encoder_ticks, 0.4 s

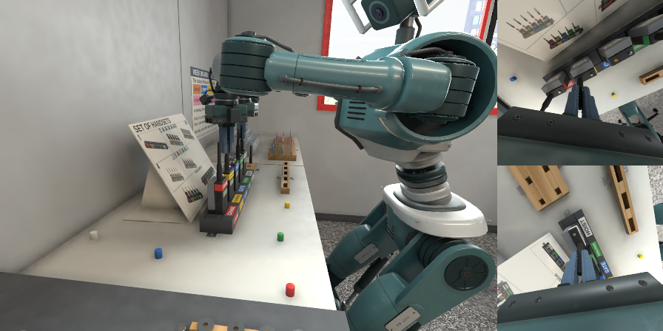R joints 99 57 -93 103 -85 93 150, 454 -278 193, 0 0 -100, -97 25 0, 8. L joints 95 12 -88 87 95 -93 -149, 454 -9 195, 0 0 -100, -69 -72 0, 8. Torso joints 341. Base. Camera 288 727 346, 13 -96 -26, -99 -14 2
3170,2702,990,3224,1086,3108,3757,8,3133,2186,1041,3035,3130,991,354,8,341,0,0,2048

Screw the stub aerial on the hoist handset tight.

3156,2703,1007,3224,1079,3114,3527,23,3137,2188,1037,3036,3135,995,596,23,342,0,0,2048
